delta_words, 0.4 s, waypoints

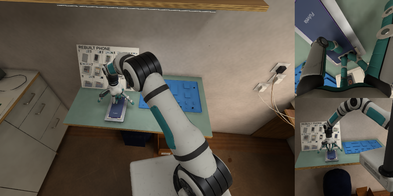R -201 788 589, 0 100 -8, 9 8 99, 20, tips 0 -18 132, 112 -36 129, 10 16 133, -10 15 133, -112 -37 129. Base. Camera 816, 0 79 61, 100 0 0

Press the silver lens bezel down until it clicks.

R right 27 up 14 near 2 open 7t500500500i500500500m502503502r498503502l500500500 B500500500
